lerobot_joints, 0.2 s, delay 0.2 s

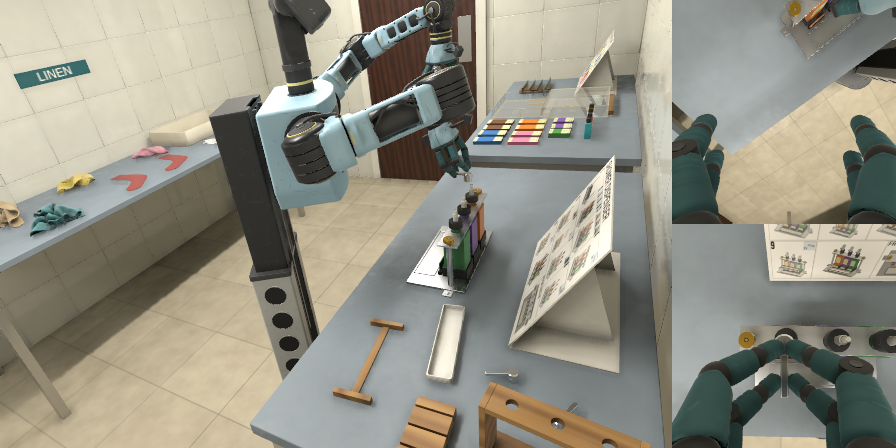R joints 102 -6 -101 91 -98 91 36, 426 77 236, 37 -20 -91, -49 -87 -1, 0, tips 19 -8 129, 19 9 128, -19 10 131, -19 -10 131. L joints 122 61 -97 102 -70 107 -116, 438 288 401, 0 0 -100, -93 -36 0, 112, tips 19 66 131, 19 -67 131, -19 -66 131, -19 66 131. Torso joints 755. Base. Camera 153 -1004 686, -7 89 -46, 99 -1 -17
{"right_j1.pos": 102.5, "right_j2.pos": -5.7, "right_j3.pos": -101.1, "right_j4.pos": 90.9, "right_j5.pos": -98.4, "right_j6.pos": 91.3, "right_j7.pos": 35.6, "right_grip.pos": 0, "right_thumb_x.pos": 18.8, "right_thumb_y.pos": -7.6, "right_thumb_z.pos": 128.6, "right_index_x.pos": 18.6, "right_index_y.pos": 8.8, "right_index_z.pos": 128.3, "right_middle_x.pos": -18.6, "right_middle_y.pos": 10.3, "right_middle_z.pos": 131.3, "right_ring_x.pos": -18.6, "right_ring_y.pos": -9.9, "right_ring_z.pos": 131.0, "left_j1.pos": 122.1, "left_j2.pos": 60.9, "left_j3.pos": -97.1, "left_j4.pos": 101.7, "left_j5.pos": -70.4, "left_j6.pos": 107.2, "left_j7.pos": -116.2, "left_grip.pos": 100, "left_thumb_x.pos": 18.6, "left_thumb_y.pos": 66.2, "left_thumb_z.pos": 131.1, "left_index_x.pos": 18.6, "left_index_y.pos": -66.6, "left_index_z.pos": 130.6, "left_middle_x.pos": -18.6, "left_middle_y.pos": -65.9, "left_middle_z.pos": 130.7, "left_ring_x.pos": -18.6, "left_ring_y.pos": 65.8, "left_ring_z.pos": 131.0, "t1.pos": 754.6, "forward.pos": 0.0, "left.pos": 0.0, "turn_left.pos": 0.0}

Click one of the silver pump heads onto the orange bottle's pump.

{"right_j1.pos": 102.2, "right_j2.pos": -6.8, "right_j3.pos": -103.5, "right_j4.pos": 90.6, "right_j5.pos": -100.7, "right_j6.pos": 91.1, "right_j7.pos": 37.5, "right_grip.pos": 0, "right_thumb_x.pos": 18.8, "right_thumb_y.pos": 21.1, "right_thumb_z.pos": 108.4, "right_index_x.pos": 18.6, "right_index_y.pos": -29.5, "right_index_z.pos": 94.9, "right_middle_x.pos": -18.6, "right_middle_y.pos": -34.2, "right_middle_z.pos": 92.0, "right_ring_x.pos": -18.6, "right_ring_y.pos": 34.6, "right_ring_z.pos": 91.7, "left_j1.pos": 122.1, "left_j2.pos": 60.9, "left_j3.pos": -97.1, "left_j4.pos": 101.8, "left_j5.pos": -70.4, "left_j6.pos": 107.2, "left_j7.pos": -116.2, "left_grip.pos": 100, "left_thumb_x.pos": 18.6, "left_thumb_y.pos": 66.2, "left_thumb_z.pos": 130.7, "left_index_x.pos": 18.6, "left_index_y.pos": -66.5, "left_index_z.pos": 130.6, "left_middle_x.pos": -18.6, "left_middle_y.pos": -65.8, "left_middle_z.pos": 130.8, "left_ring_x.pos": -18.6, "left_ring_y.pos": 65.1, "left_ring_z.pos": 131.3, "t1.pos": 754.6, "forward.pos": -0.1, "left.pos": 0.2, "turn_left.pos": 0.0}
